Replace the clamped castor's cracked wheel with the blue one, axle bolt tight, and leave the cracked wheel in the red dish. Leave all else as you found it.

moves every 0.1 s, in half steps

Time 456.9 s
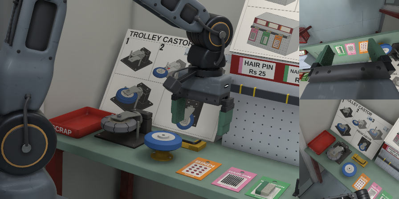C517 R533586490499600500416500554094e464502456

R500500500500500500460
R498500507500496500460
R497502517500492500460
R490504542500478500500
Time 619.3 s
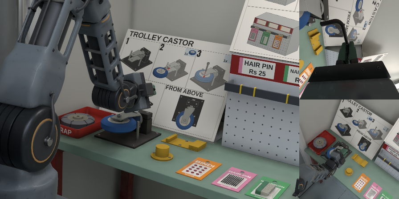C517 R507592574546514587477407528006e467512488

R480522494550506541500
R483524494544502535500
R489526497531502523500
R494528497515500513500
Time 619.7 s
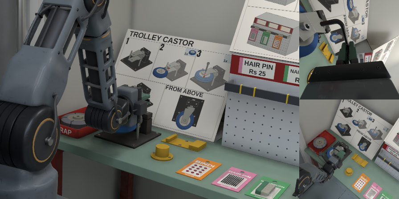C517 R504597573547501588499400501006e469518496

R499520499
R500512500501500501500
hold
R500502500
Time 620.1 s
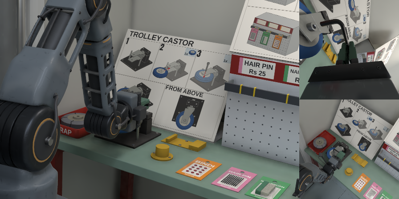C517 R504599573547500588501400500006e469521499

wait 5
R501502501
R501504501500498500500
R501510504500494500500
R503514506501490499500
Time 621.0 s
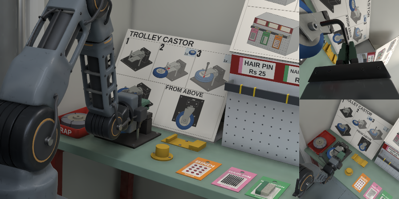C517 R504601574545500589500400500006e470522500

R503512506501492499500
R503508503500494500500
hold
hold
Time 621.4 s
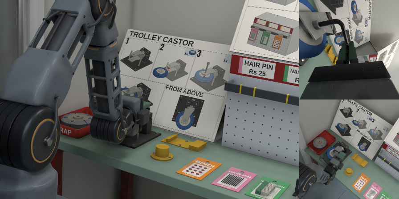C517 R505602574541500591500400500006e472523501

hold
hold
R500502500
hold
R499504499
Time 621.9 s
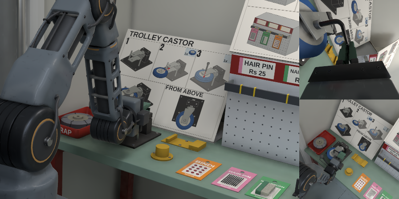C517 R505603574541500591500400500006e473524501

hold
R500502500
R500504500
hold
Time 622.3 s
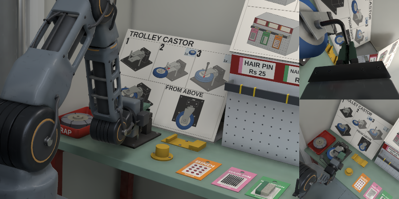C517 R505603574541500591500400499006e473524501

hold
R500504500
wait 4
R499502501499498499500
R498502504499494499500
R501502507499490499500
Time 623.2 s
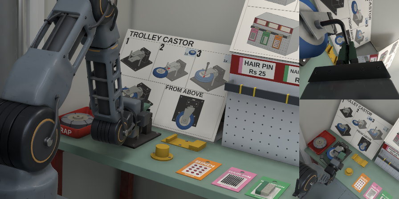C517 R505603575539499592501400499006e473524501

R503502509499488499500
hold
R503500497500504500500
R499500490500512500500
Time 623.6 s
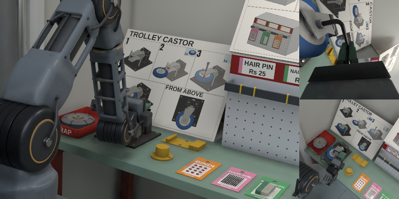C517 R505604575535500594500400500006e475525501

R496502487500516500500
R496502487500516500500
R495502489500514500500
R496502493500508500500
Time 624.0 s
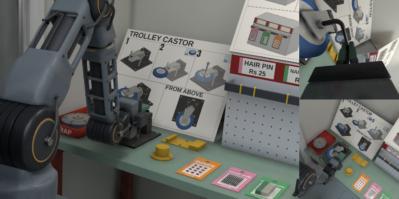C517 R505604573546500589500400500006e471524502

R499502501500498500500
R501502504499492499500
R501502504499490499500
R501502504500492500500
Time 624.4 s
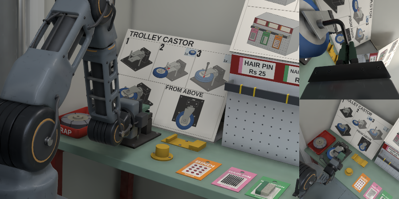C517 R505604574543500590500400500006e472524502

hold
R500500500
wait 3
R500502500
R500504500
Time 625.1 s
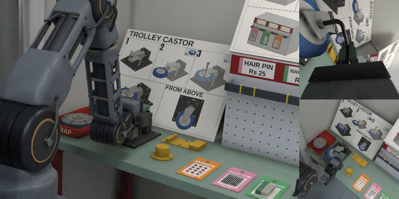C517 R505604574541500591500400499006e473525502

hold
R500504500
hold
hold
R500504500
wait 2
R499504499497504497500
R499502496497508497500
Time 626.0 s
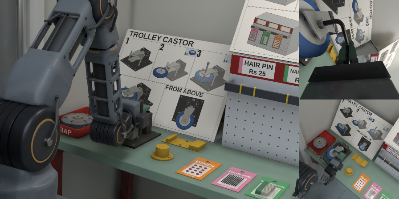C517 R505604574542499591501400499006e473525502

R496502493499514499500
R495502489499518499500
R493504484500520500500
R492504483499522501500
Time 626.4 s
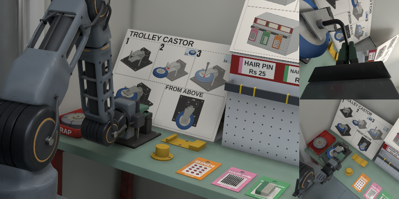C517 R504604573551499586499400499006e469525503

R488504481499524501500
R488504481499524501500
R486504483500522503500
R486504483500520503500
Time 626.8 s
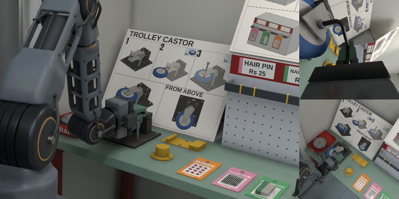C517 R503604570566499575500400500006e464524504

R486504486499516501500
R488506487499512501500
hold
hold
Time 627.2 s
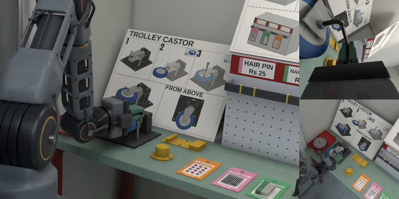C517 R502604568572500569500400500006e461525505

hold
R489504491
R488504490500500500500
hold
hold
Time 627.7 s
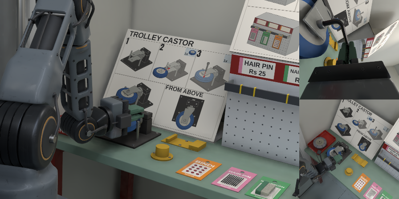C517 R502604568573499568499400500006e460525505

hold
R485506490500502503500
R483506488
R485504490499500501500
hold
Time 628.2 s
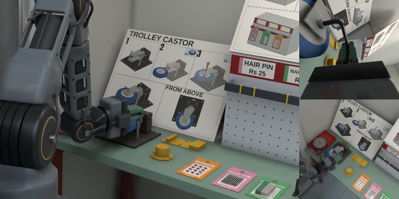C517 R502604568574499567499400500006e460525506

hold
R496506498500494503500
R504506504499488501500
R504504504
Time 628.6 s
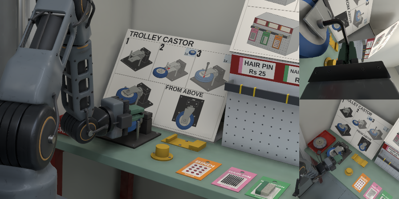C517 R502604568572500570500400500006e461525505

R501504501500496500500
hold
hold
hold
R499500501
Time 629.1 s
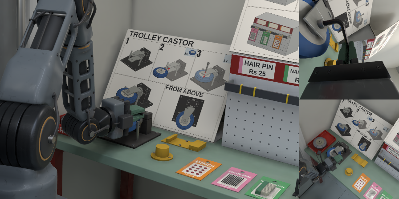C517 R502604569571499571500400499006e462525505

hold
R499496501
R500492500
R500490500
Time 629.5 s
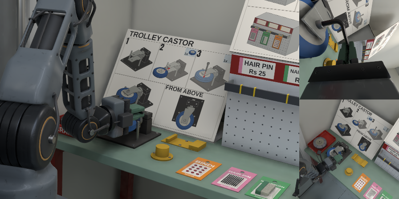C517 R502603569570500571500400500006e461524505

R500492500
hold
R500498500
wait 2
R500494500
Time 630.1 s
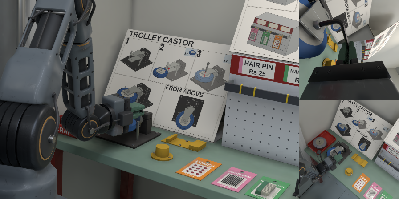C517 R502602569571500571500400500006e461523504

R501484501497500500500
R506472503486496497500
R510464504473494492500
R517464506458488488500
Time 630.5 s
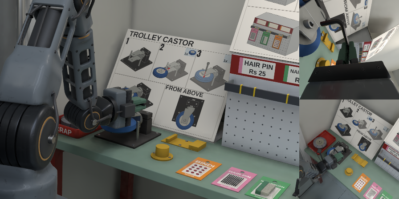C517 R503597569569505572497400509006e461518498

R521470510445482483500
R522476512438478479500
R522480512438476476500
R522482512440472474500
